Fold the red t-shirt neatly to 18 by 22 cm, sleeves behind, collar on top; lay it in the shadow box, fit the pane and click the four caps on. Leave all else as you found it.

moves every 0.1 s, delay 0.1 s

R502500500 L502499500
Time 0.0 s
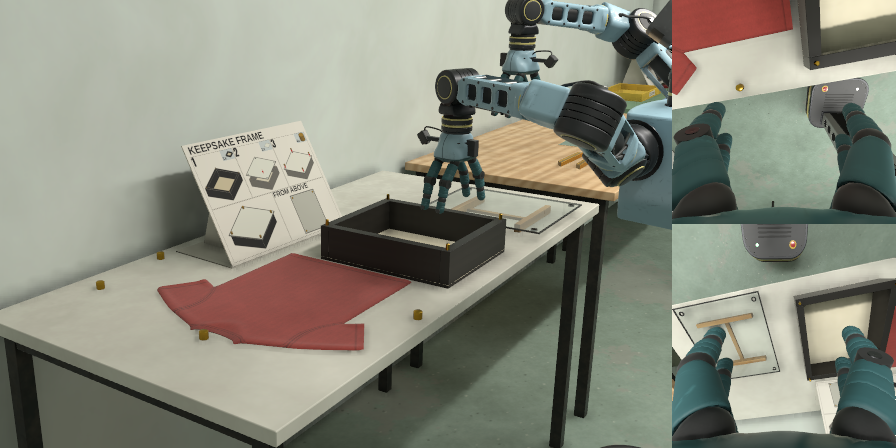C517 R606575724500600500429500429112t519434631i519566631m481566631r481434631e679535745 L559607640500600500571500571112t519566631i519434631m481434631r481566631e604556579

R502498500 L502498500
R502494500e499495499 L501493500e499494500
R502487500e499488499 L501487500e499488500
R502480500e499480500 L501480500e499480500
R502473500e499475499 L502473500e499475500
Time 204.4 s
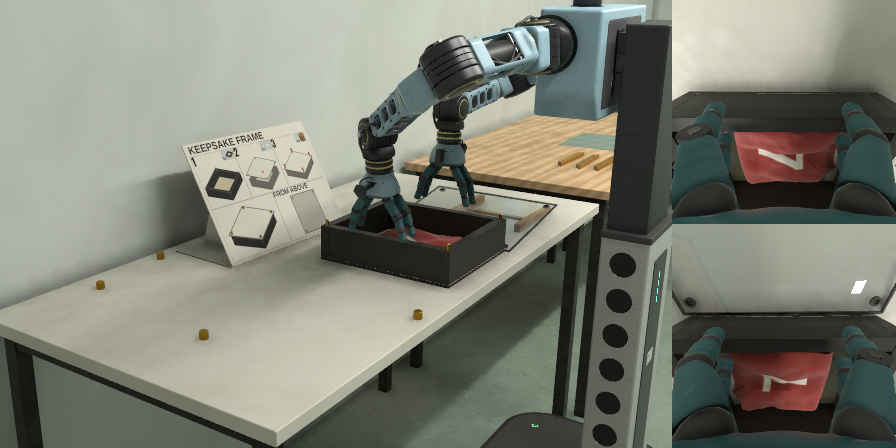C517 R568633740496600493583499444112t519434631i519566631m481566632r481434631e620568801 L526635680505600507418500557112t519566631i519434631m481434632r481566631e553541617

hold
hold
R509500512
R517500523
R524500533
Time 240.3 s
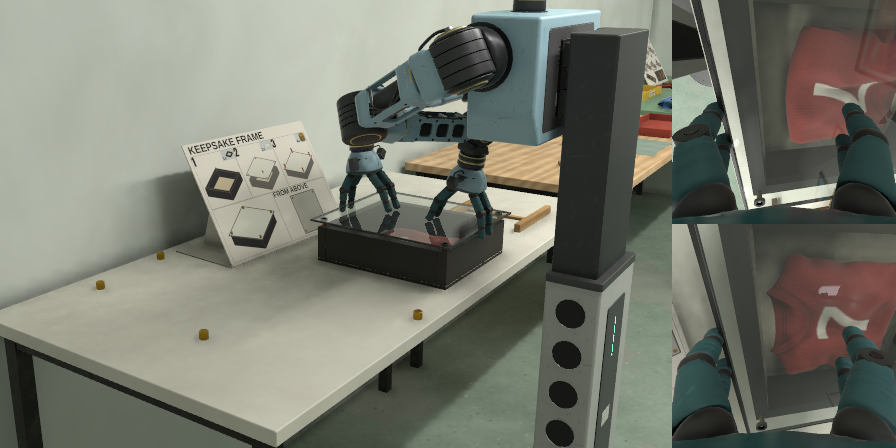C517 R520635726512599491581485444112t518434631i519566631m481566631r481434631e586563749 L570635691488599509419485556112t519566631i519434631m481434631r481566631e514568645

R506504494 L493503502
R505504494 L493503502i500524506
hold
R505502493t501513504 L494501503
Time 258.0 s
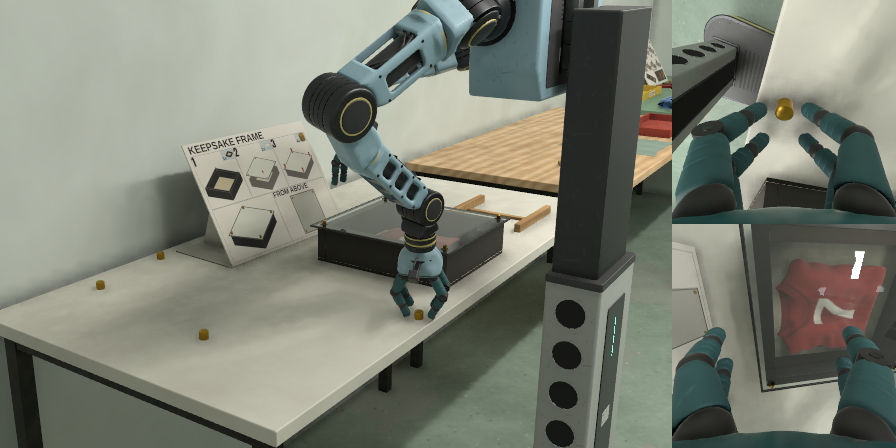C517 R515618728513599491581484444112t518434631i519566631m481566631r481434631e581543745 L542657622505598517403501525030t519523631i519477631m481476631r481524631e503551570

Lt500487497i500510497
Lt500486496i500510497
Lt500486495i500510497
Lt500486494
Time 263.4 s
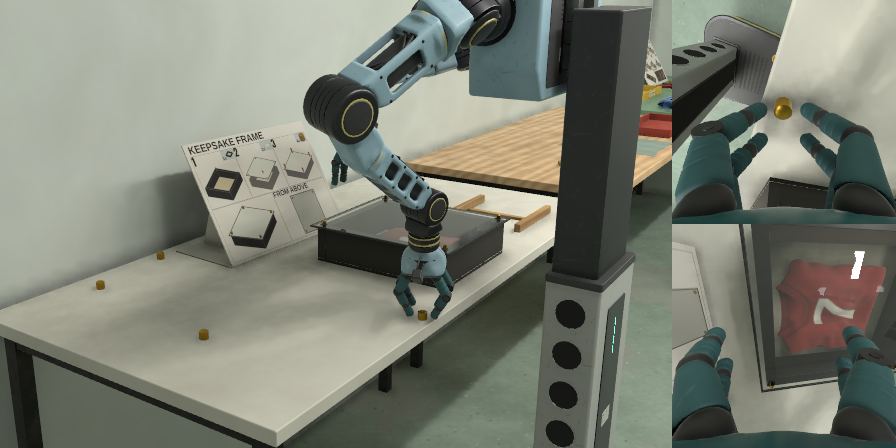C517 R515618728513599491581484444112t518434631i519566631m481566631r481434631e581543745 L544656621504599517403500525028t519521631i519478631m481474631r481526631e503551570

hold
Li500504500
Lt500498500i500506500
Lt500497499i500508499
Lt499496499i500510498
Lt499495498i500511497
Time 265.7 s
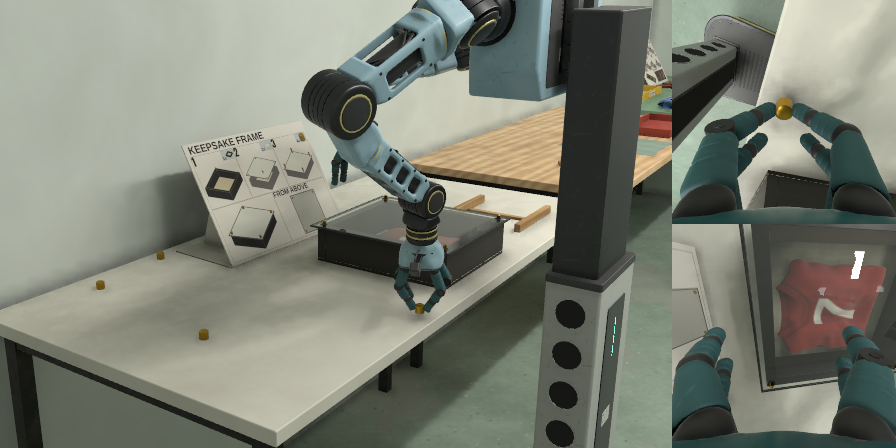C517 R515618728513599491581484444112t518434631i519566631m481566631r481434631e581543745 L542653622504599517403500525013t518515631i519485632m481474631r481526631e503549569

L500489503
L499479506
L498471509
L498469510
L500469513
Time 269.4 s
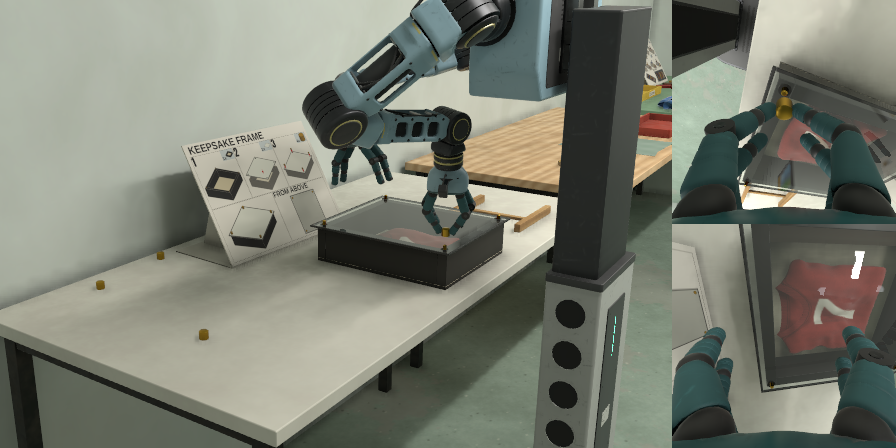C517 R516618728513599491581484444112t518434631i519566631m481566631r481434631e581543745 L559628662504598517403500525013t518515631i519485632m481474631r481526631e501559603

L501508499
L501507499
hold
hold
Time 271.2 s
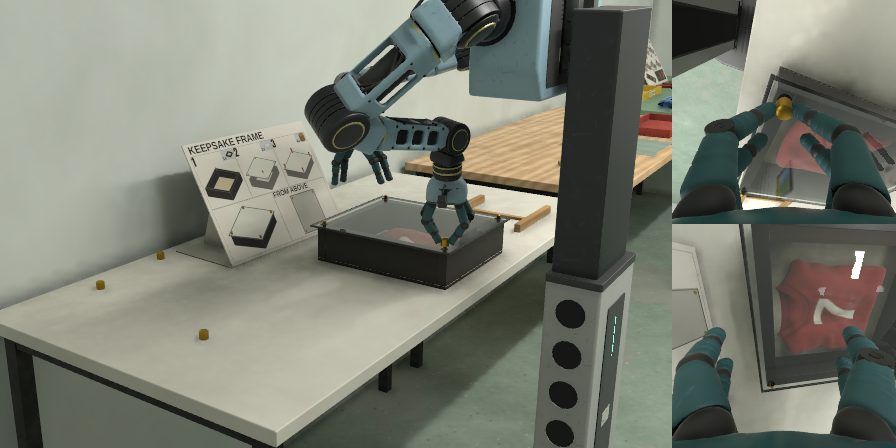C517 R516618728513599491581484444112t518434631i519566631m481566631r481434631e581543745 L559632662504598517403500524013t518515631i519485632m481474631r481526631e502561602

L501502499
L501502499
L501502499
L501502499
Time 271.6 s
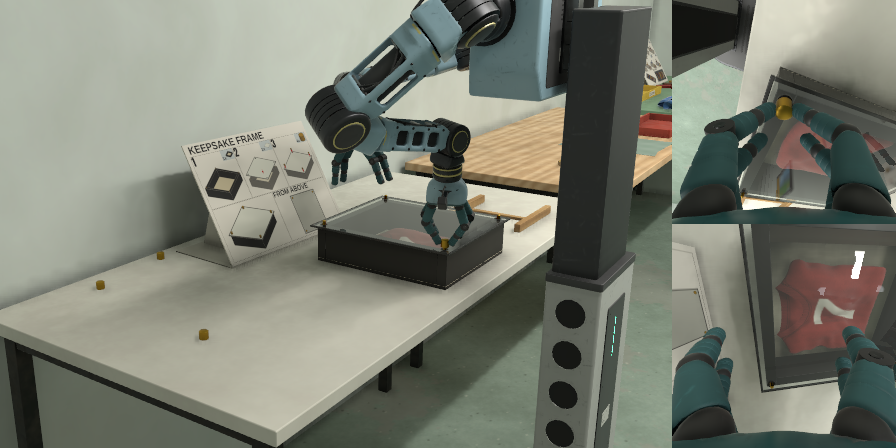C517 R516618728513599491581484444112t518434631i519566631m481566631r481434631e581543745 L559633662504598517403500524013t518515631i519485632m481474631r481526631e502561602

L501502499
L501502499
L501502500
L501502500
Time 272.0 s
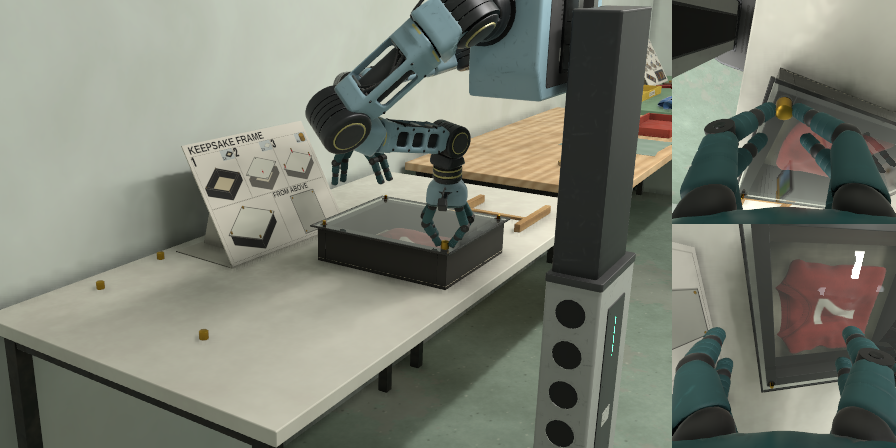C517 R516618728513599491581484444112t518434631i519566631m481566631r481434631e581543745 L559634662504598517403500524013t518515631i519485632m481474631r481526631e502561602

L501502500
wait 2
L501499499
Lt501499500i500501500
Li500501499
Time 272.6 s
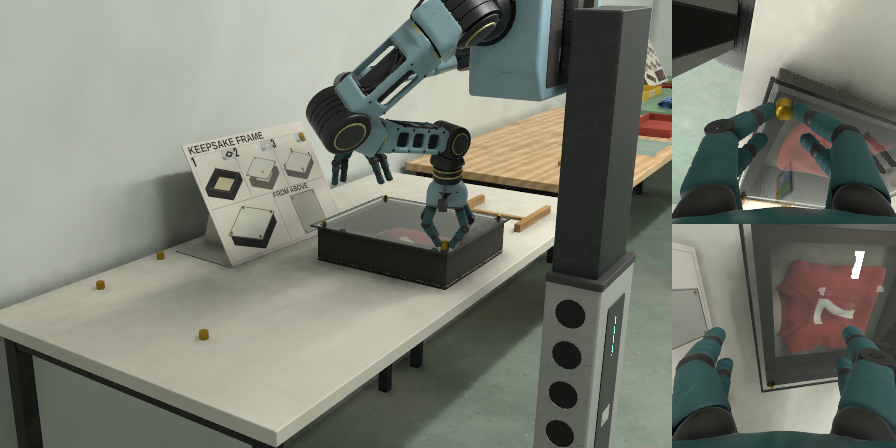C517 R516618728513599491581484444112t518434631i519566631m481566631r481434631e581543745 L559634662504598517403500525014t518515631i519485632m481474631r481526631e503561602

Lt502498500i500503499
Lt501496499i500505498
Lt501495498i500506497
Lt499494497i500507497
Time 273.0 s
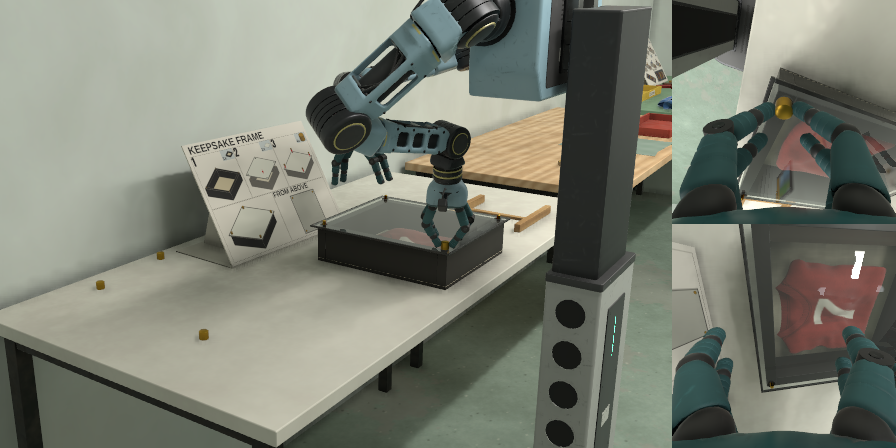C517 R516618728513599491581484444112t518434631i519566631m481566631r481434631e581543745 L559634662504598517403500525014t520515632i519485631m481474631r481526631e502561602

Lt498493497i500508497
Li500510497
Lt498493498i500511497
L501500500i500513497
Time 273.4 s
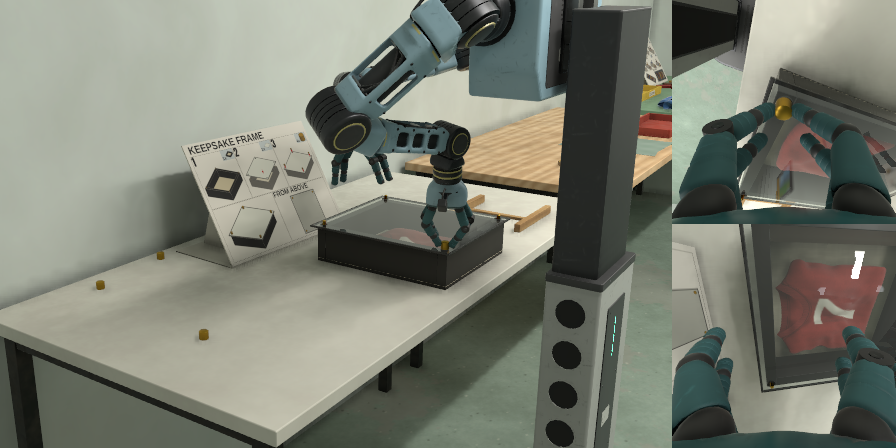C517 R515618728513599491581484444112t518434631i519566631m481566631r481434631e581543745 L559634662504598517403500525013t518514631i519485631m481474631r481526631e503561602

hold
hold
hold
hold
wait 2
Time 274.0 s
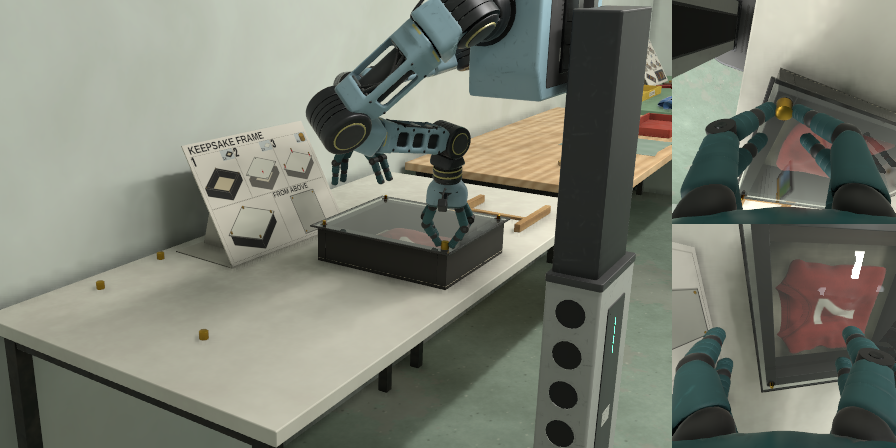C517 R516618728513599491581484444112t518434631i519566631m481566631r481434631e581543745 L559634662504598517403500524013t517514631i519485632m481474631r481526631e503561602

L500502500
L500503500
hold
L501503499
L501503499
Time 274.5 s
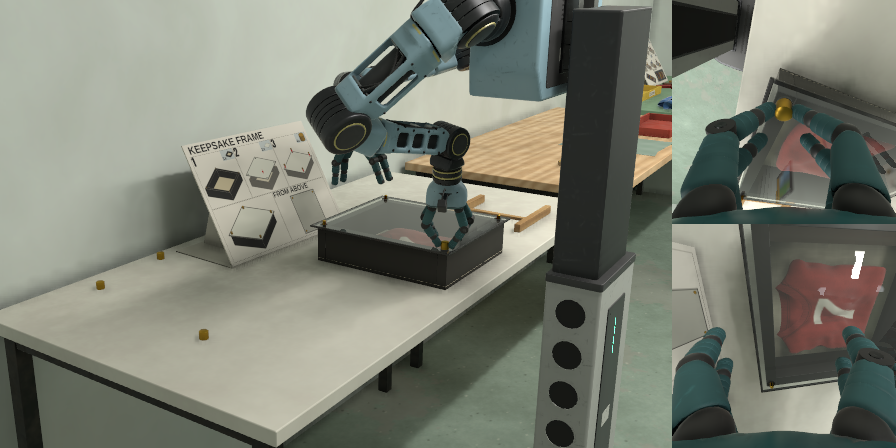C517 R516618728513599491581484444112t518434631i519566631m481566631r481434631e581543745 L559635662504598517403500524012t517514631i519485632m481474631r481526631e503561602

hold
L501503500t502500500i500501499
L501504500t504499500i500501498
Lt505499499i500501497
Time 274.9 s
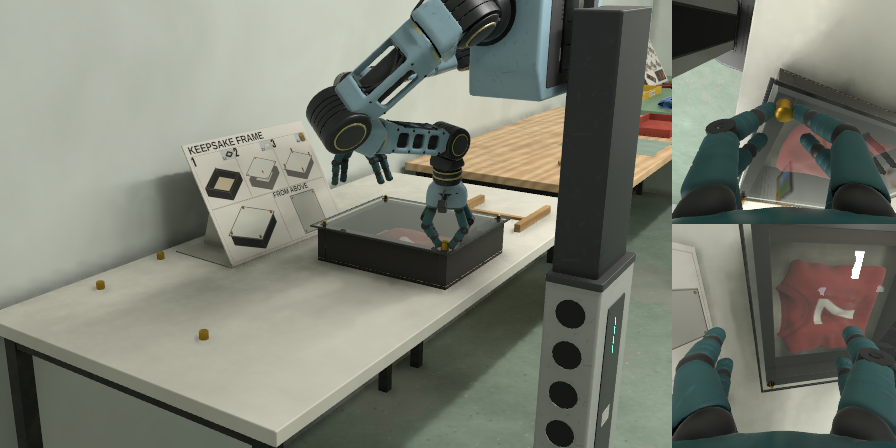C517 R516618728513599491581484444112t518434631i519566631m481566631r481434631e581543745 L559635662504598517403500525013t518515631i519486631m481474631r481526631e503561602

Lt505497499
Lt503497499i500504498
L501503497t499497500i500506499
L501500499500500500500t495498501i500508500
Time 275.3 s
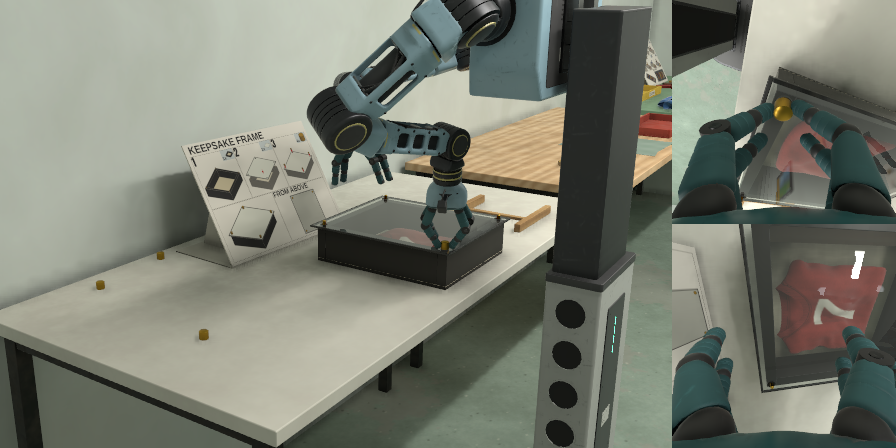C517 R516618729513599491581484444112t518434631i519566631m481566631r481434631e581543745 L559635663504598517403499525013t522513630i519484630m481474631r481526631e503562603

Lt492498501i500507501
Lt491498501i500508501
Lt493497499i500508500
L500501501t498496498i500508499
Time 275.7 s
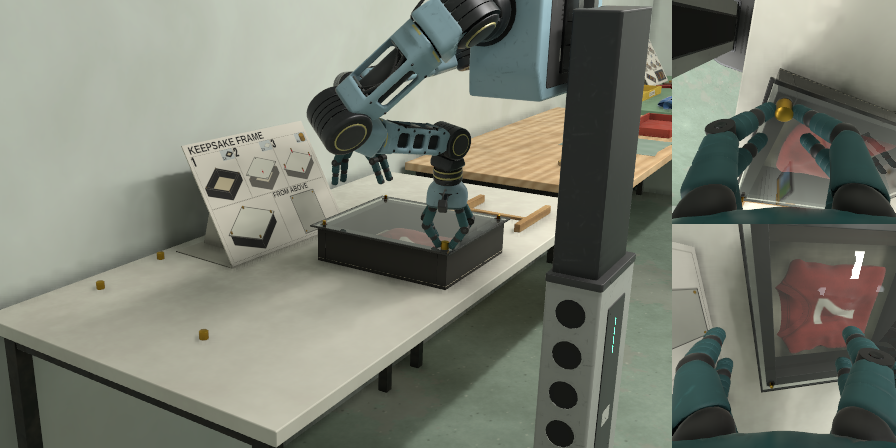C517 R516618728513599491581484444112t518434631i519566631m481566631r481434631e581543745 L559635662504599517403500525013t514515633i519486632m481474631r481526631e503562603

Lt500509499i500498500
Lt503515499i500493500
Lt504517499i500492499
Lt502505500i500492498
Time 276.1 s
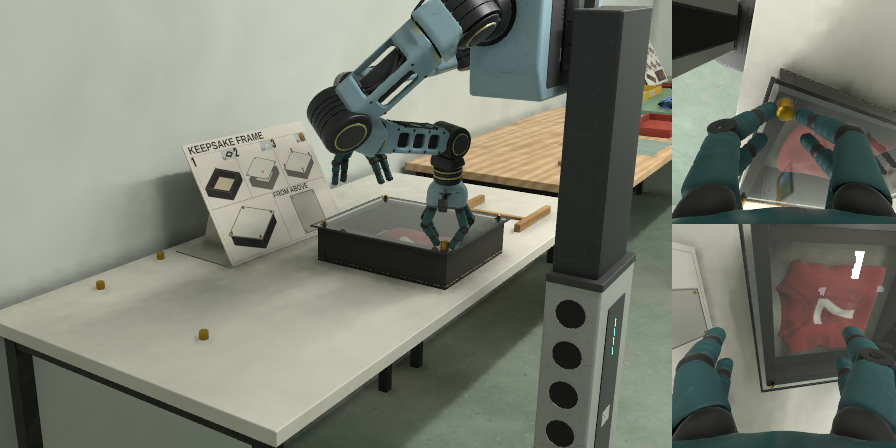C517 R516618728513599491581484444112t518434631i519566631m481566631r481434631e581543745 L559635662504599517403500525025t514525631i519484632m481474631r481526631e503561603

Lt501496501i500491499
Lt499492501i500492500
Lt499492501i500496502
Lt499490500i500503501
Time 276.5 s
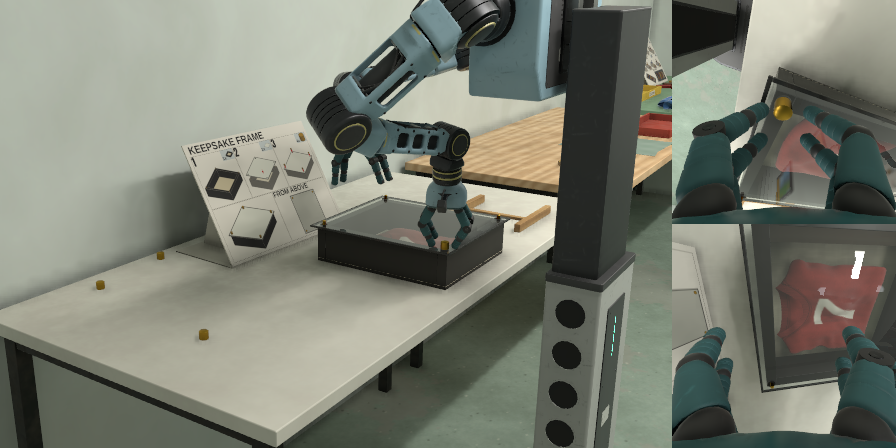C517 R516618728513599491581484444112t518434631i519566631m481566631r481434631e581543746 L559635663504598517403499525033t515525632i519476631m481474631r481526631e503562603

Lt499490500i500506501
Lt500493500
Lt501499500i500506500
Lt502507500i500508500
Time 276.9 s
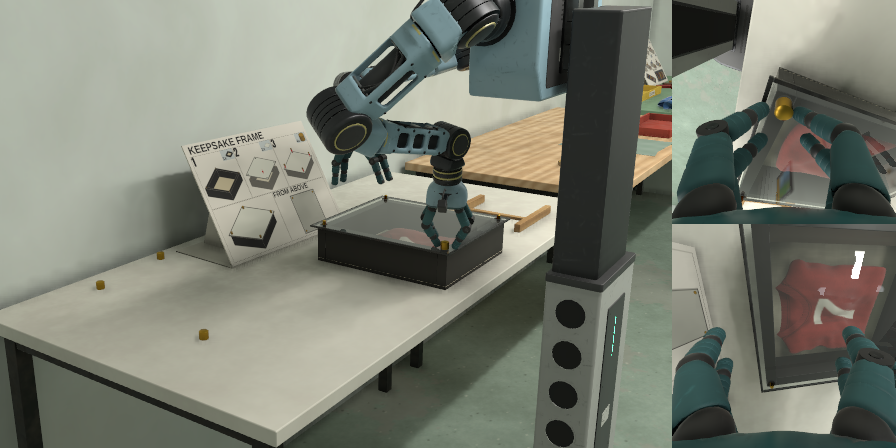C517 R516618728513599491581484444112t518434631i519566631m481566631r481434631e581543745 L559635662504598517403500525021t514515632i519478632m481474631r481526631e503562603

Lt502513499i500511499
Li500512498
Lt500503500i500513497
L498500500t499497500i500512496
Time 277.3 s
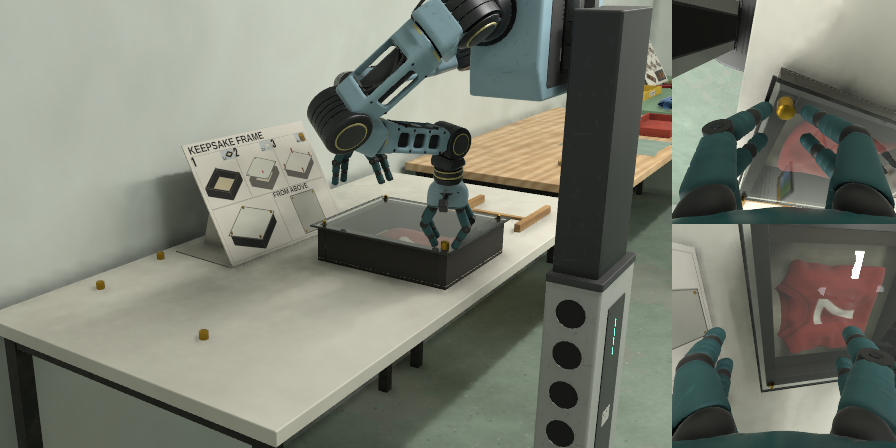C517 R516618728513599491581484444112t518434631i519566631m481566631r481434631e581543745 L560635662504599517403500525029t516527632i519482633m481474631r481526631e503562603

L496496499
L497491499t499497500i500503497
L498486499i500498498
L497485500i500495499
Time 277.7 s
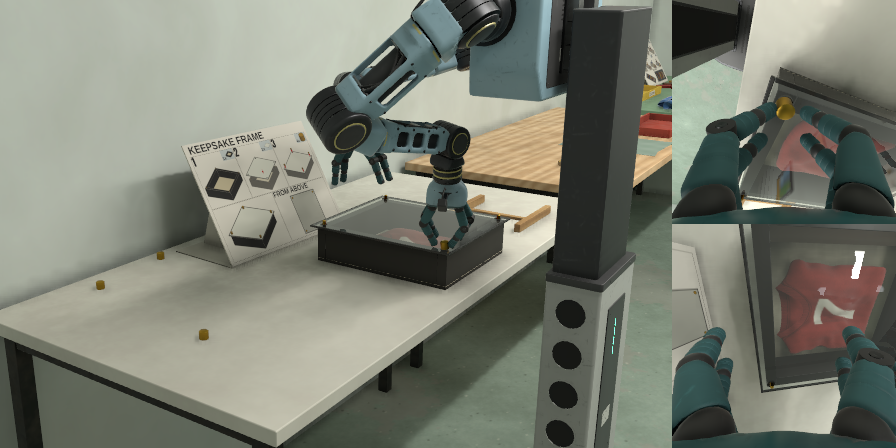C517 R516618728513599491581484444112t518434631i519566631m481566631r481434631e581543745 L559633662504598517403500525021t515523632i519485631m481474631r481526631e502561602

L494487501i500492500
L490492502500501500500t501499500i500494501
L487496503t502498500i500498501
L488500503t503498499i500501500
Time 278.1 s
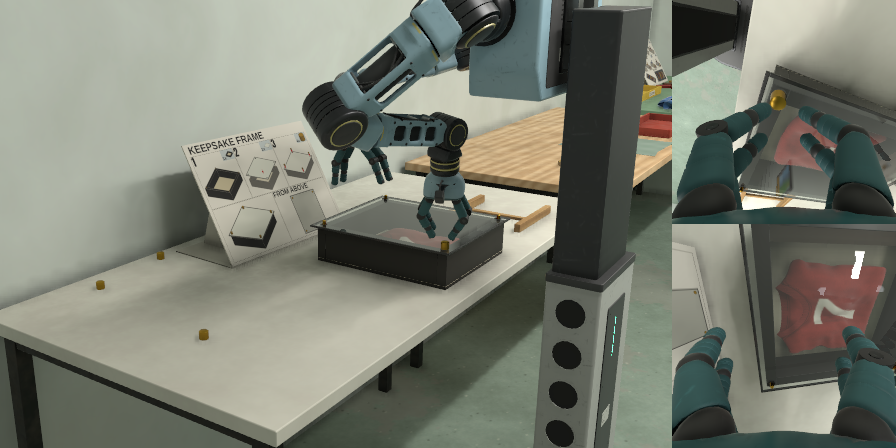C517 R516618728513599491581484444112t518434631i519566631m481566631r481434631e581543745 L556630663504598517403500525027t515522632i519479631m481474631r481526631e500559602

L492503502
hold
L499502500i500501500
Lt501500500
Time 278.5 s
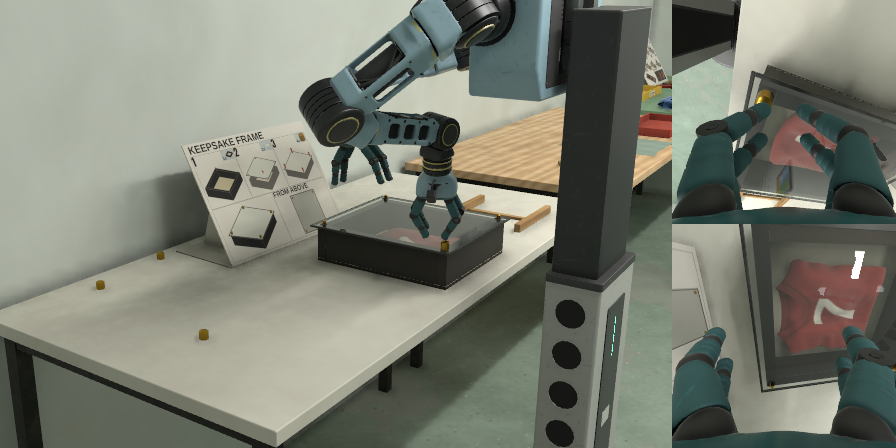C517 R515618728513599491581484444112t518434631i519566631m481566631r481434631e581543745 L553630663504598517403500525024t518520631i519480631m481474631r481526631e500558601

hold
hold
L501502499i500501500
L501503499
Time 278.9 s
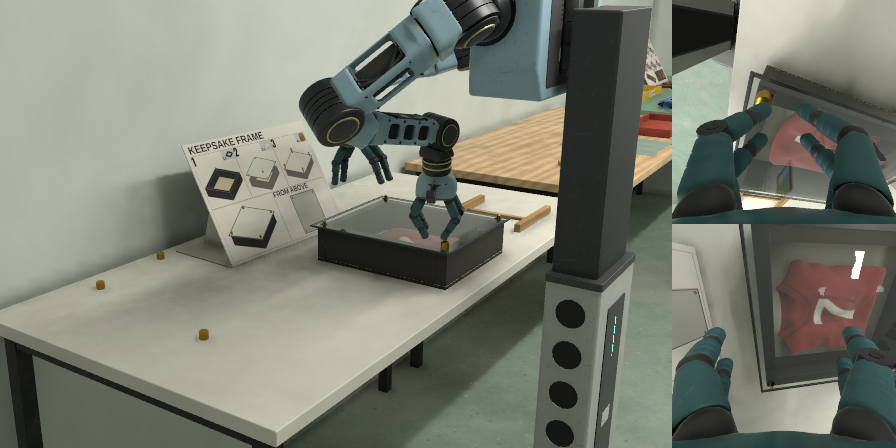C517 R516618728513599491581484444112t518434631i519566631m481566631r481434631e581543745 L553630663504598517403500525024t519520631i519480631m481474631r481526631e500558601

L501505499
L500505500
L500505500i500499501
L500505500i500497502
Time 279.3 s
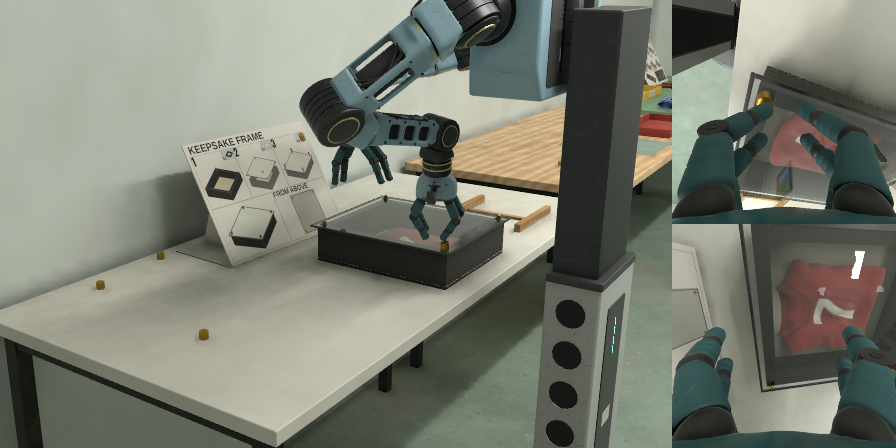C517 R516618728513599491581484444112t518434631i519566631m481566631r481434631e581543745 L554631663505598517403500525022t519520631i519482630m481474631r481526631e500558601

Li500495503
hold
L500506500
Li500494503
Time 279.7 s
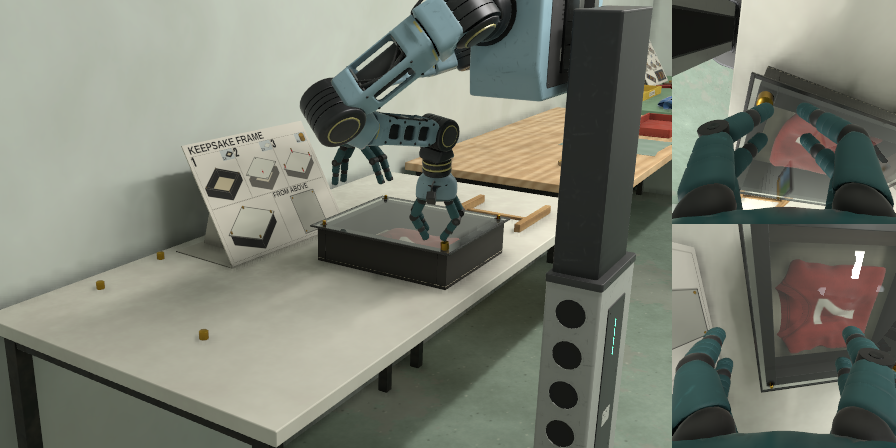C517 R516618728513599491581484444112t518434631i519566631m481566631r481434631e581543745 L554631663505599516403501525022t519520631i519482630m481474631r481526631e500558601

hold
L500505500i500493503
Li500492503
hold
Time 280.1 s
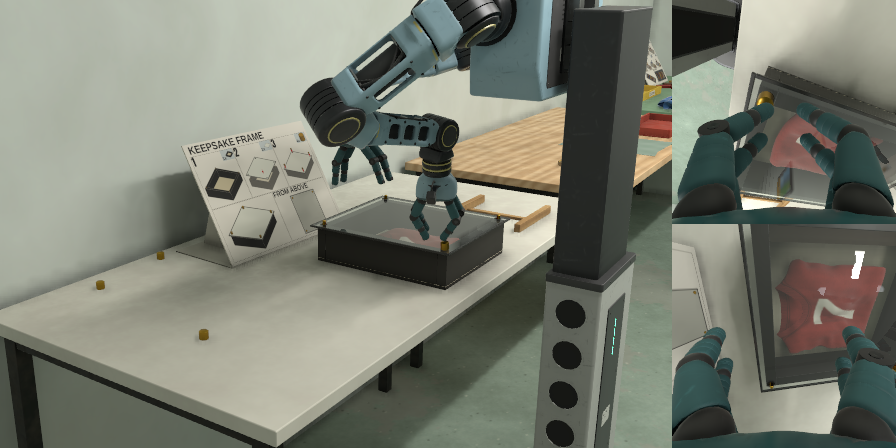C517 R516618728513599491581484444112t518434631i519566631m481566631r481434631e581543745 L554631663505599516403501526022t519520631i519482630m481474631r481526631e500558601

Li500491503
hold
hold
L501497499
L501495499502499501500i500492503
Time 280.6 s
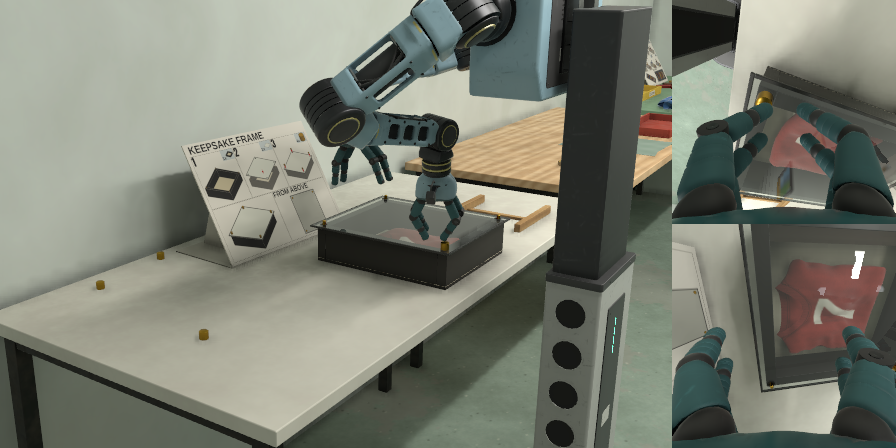C517 R516618728513599491581484444112t518434631i519566631m481566631r481434631e581543745 L554631663505599516403501526023t519520631i519481630m481474631r481526631e500558601

L506494498
L511495496502499501500i500496502
L515498495i500503499
L517501495i500505498
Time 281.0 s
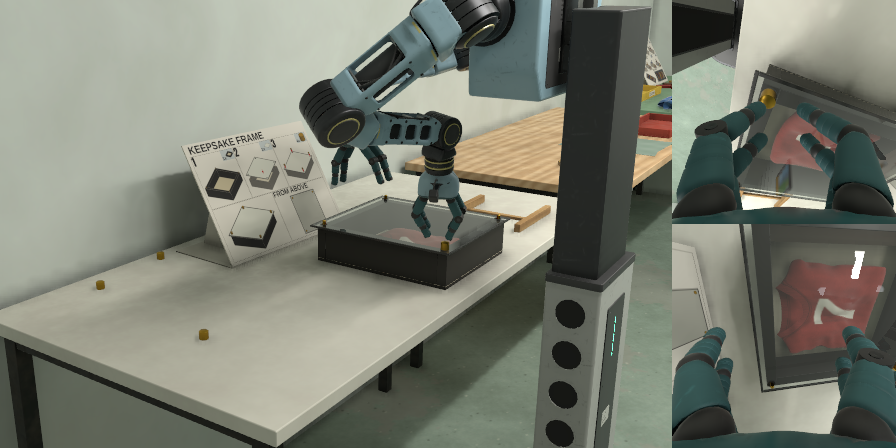C517 R515618728513599491581484444112t518434631i519566631m481566631r481434631e581543746 L556629663504598518403499525029t519520631i519475633m481474631r481526631e500559601

L513502497i500505498
hold
Li500502499
hold
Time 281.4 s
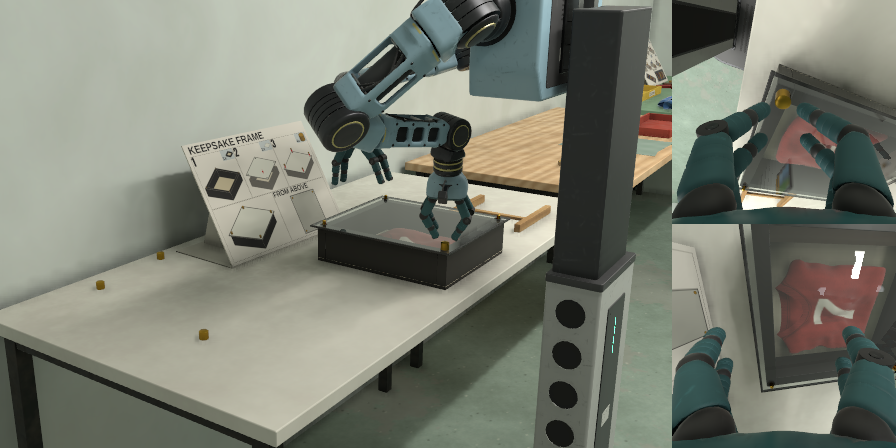C517 R516618728513599491581484444112t518434631i519566631m481566631r481434631e581543745 L559630662504598518403499524024t519520631i519480631m481474631r481526631e502560602

hold
L501504499499501500500
L501508499
L501511499499501499500
L501510499
L501508499
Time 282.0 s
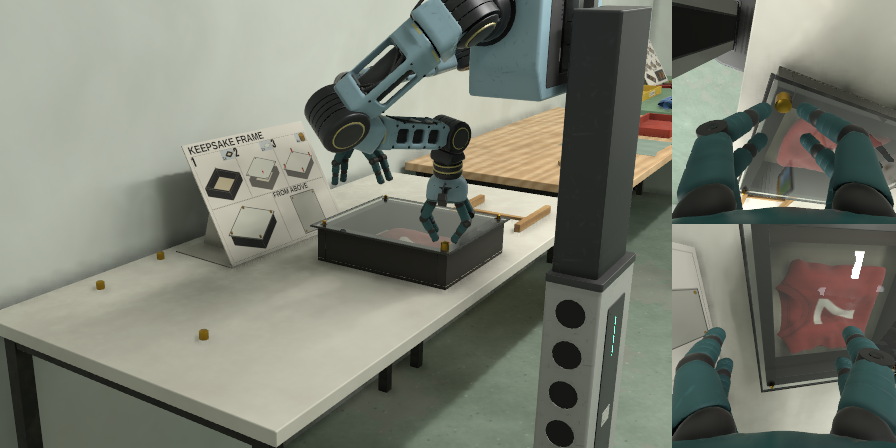C517 R516618728513599491581484444112t518434631i519566631m481566631r481434631e581543745 L559632662504598517403499525024t519520631i519480631m481474631r481526631e502561602

L501505499
hold
hold
hold
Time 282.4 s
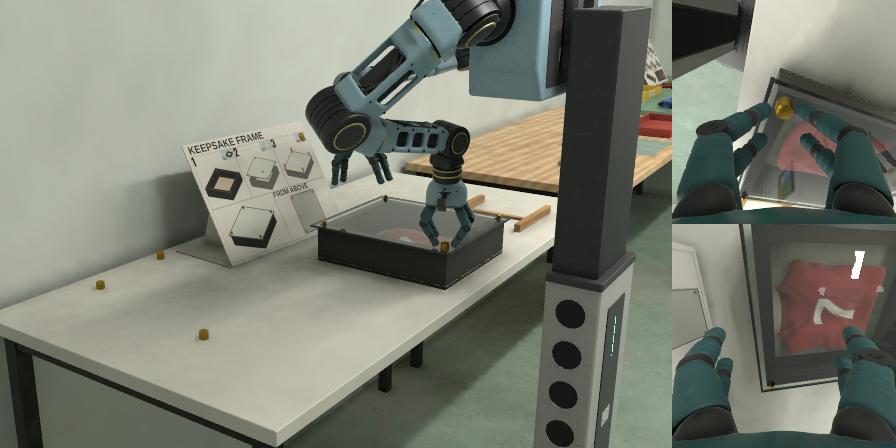C517 R516618728513599491581484444112t518434631i519566631m481566631r481434631e581543745 L559634662505598517403500526024t519520631i519480631m481474631r481526631e502561602

Lt500494500i500506500
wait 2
Lt500497500i500503500
Lt500496500i500505500
Lt499495499i500506499
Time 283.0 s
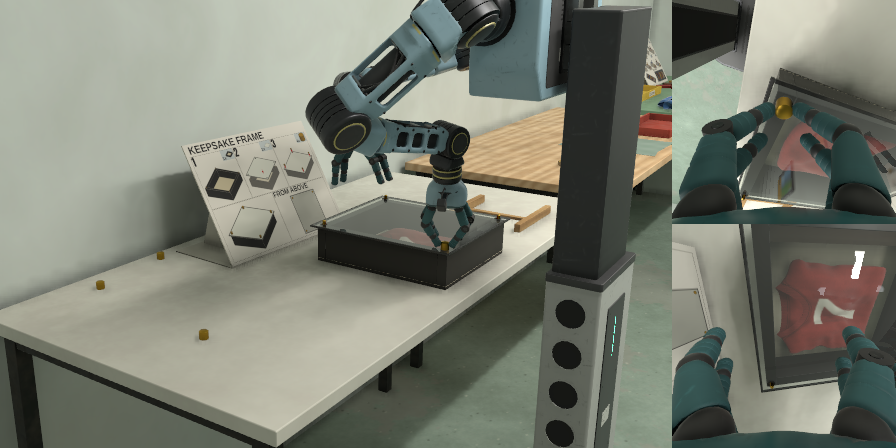C517 R516618728513599491581484444112t518434631i519566631m481566631r481434631e581543745 L559634662505598517403500526014t518515632i519485632m481474631r481526631e502561602

Lt499494499i500508499
Lt499493498i500509498
Lt500493497i500510497
Lt501492496i500511495
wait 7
L501499499
hold
L501498499
hold
hold
L501500499
hold
hold
hold
hold
hold
Lt500499500i500501500
Lt500499500
Lt500500499i500500499
Lt500502500i500498500m500497500r500503500
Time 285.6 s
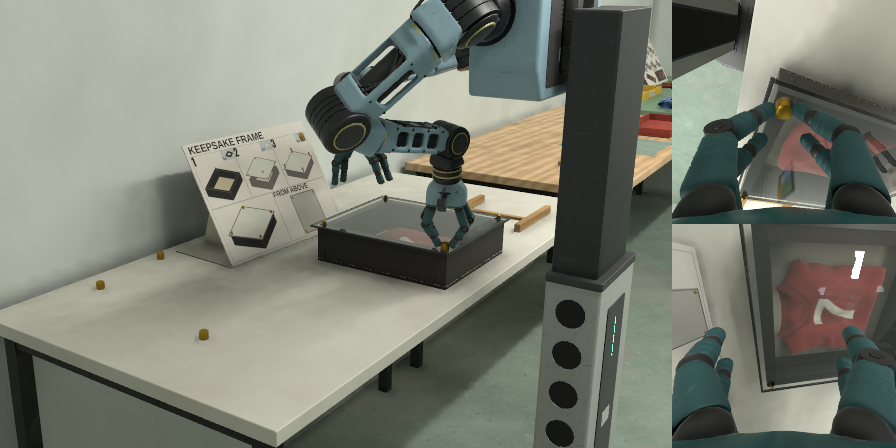C517 R516618728513599491581484444112t518434631i519566631m481566631r481434631e581543745 L559634662505598517403500526016t519516631i519484632m481474631r481526631e502561602

Lt500504500i500496500m500495500r500505500
L501499500t500510500i500489500m500494500r500506500
L501498500i500491500m500499500r500501500
L501494500i500494499m500504500r500497500
L500490500r500495500
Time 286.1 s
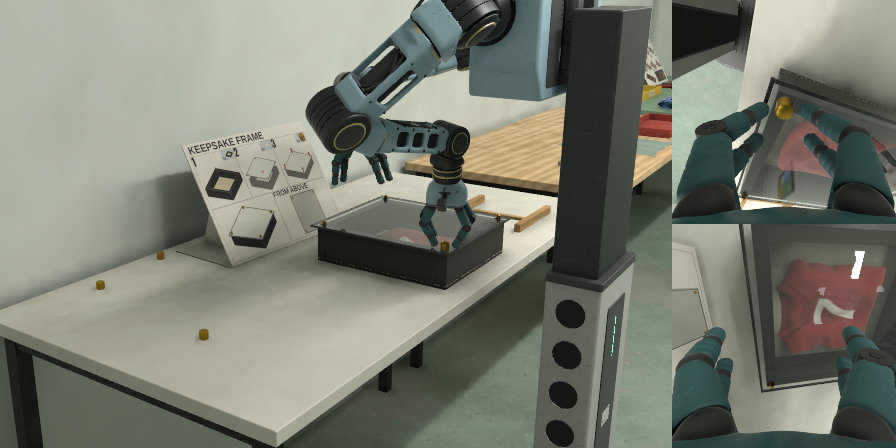C517 R516618728513599491581484444112t518434631i519566631m481566631r481434631e581543745 L559634662505598517403500526034t519525631i519475632m481470631r481530631e502561602

L500485500
L501482499
L501486499t500499500
Li500501500
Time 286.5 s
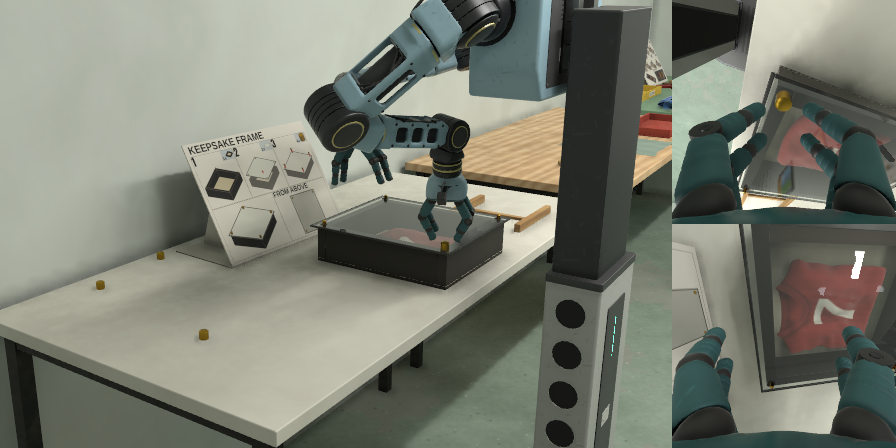C517 R516618728513599491581484444112t518434631i519566631m481566631r481434631e581543745 L559629662505598517403500526036t519526631i519474631m481474631r481526631e501560602

hold
hold
hold
R504499503501506503500t500506500i500494500m500494500r500506500 L489495492
R507499508501512505500t500512500i500488500m500488500r500512500 L476491485
